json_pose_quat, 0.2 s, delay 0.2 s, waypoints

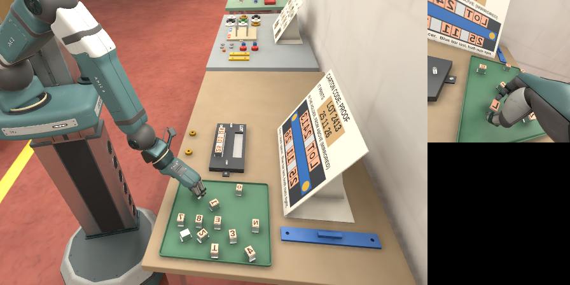R 330 474 36, -15 19 -97, 77 63 0, 19, tips 15 23 125, 15 71 126, 6 43 74. Base. Camera 885 461 671, -77 11 -63, 18 98 -5
{"arm": {"position": [0.330, 0.474, 0.036], "rotation": [0.111, -0.424, -0.897, -0.054], "gripper": 0.019, "thumb": [0.015, 0.023, 0.125], "index": [0.015, 0.071, 0.126], "middle": [0.006, 0.043, 0.074]}, "base": [0.000, 0.000, 0.000]}

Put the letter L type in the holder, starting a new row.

{"arm": {"position": [0.330, 0.473, 0.034], "rotation": [0.110, -0.423, -0.898, -0.052], "gripper": 0.020, "thumb": [0.016, 0.023, 0.125], "index": [0.015, 0.072, 0.126], "middle": [0.006, 0.044, 0.074]}, "base": [-0.001, 0.000, 0.000]}
